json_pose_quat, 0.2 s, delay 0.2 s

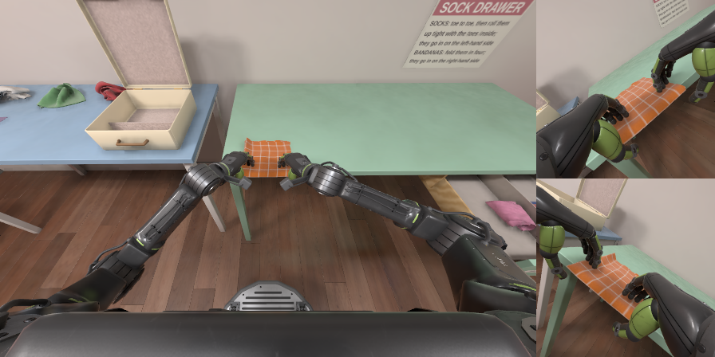R 508 -58 199, 27 26 -93, 91 25 34, 53, tips 15 13 124, 21 80 125, 4 81 126, -12 81 121, -28 83 109. L 512 72 201, 28 -25 -93, -91 25 -34, 52, tips 15 -13 125, 21 -80 126, 4 -81 125, -13 -80 121, -28 -83 109. Base. Head 0 52. Camera 97 0 696, 61 0 -79, 0 -100 0
{"right": {"position": [0.508, -0.058, 0.199], "rotation": [0.031, 0.581, 0.791, 0.189], "gripper": 0.053, "thumb": [0.015, 0.013, 0.124], "index": [0.021, 0.080, 0.125], "middle": [0.004, 0.081, 0.126], "ring": [-0.012, 0.081, 0.121], "little": [-0.028, 0.083, 0.109]}, "left": {"position": [0.512, 0.072, 0.201], "rotation": [0.040, -0.584, 0.789, -0.187], "gripper": 0.052, "thumb": [0.015, -0.013, 0.125], "index": [0.021, -0.080, 0.126], "middle": [0.004, -0.081, 0.125], "ring": [-0.013, -0.080, 0.121], "little": [-0.028, -0.083, 0.109]}, "base": [0.000, 0.000, 0.000], "head": [0.000, 0.907]}

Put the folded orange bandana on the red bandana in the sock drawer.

{"right": {"position": [0.510, -0.057, 0.193], "rotation": [0.105, 0.567, 0.773, 0.264], "middle": [0.004, 0.081, 0.125], "little": [-0.028, 0.084, 0.109]}, "left": {"position": [0.514, 0.071, 0.196], "rotation": [0.113, -0.567, 0.772, -0.263], "gripper": 0.053, "ring": [-0.013, -0.081, 0.121]}}
